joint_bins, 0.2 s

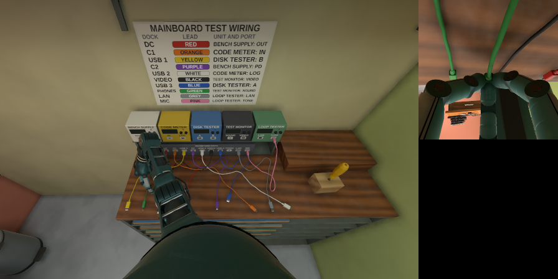R joints -28 39 56 31 -100 151, 409 251 43, -57 -23 -79, -19 -90 39, 3, tips 0 -12 153, 12 7 153, -2 1 148. Torso joints 722. Base. Head 0 50. Camera 108 1 763, 64 0 -77, 0 -100 0

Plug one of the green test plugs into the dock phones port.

118 133 138 94 114 98 0 128 127 128 129 129 128 127 129 129 128 128 128 128 128 128
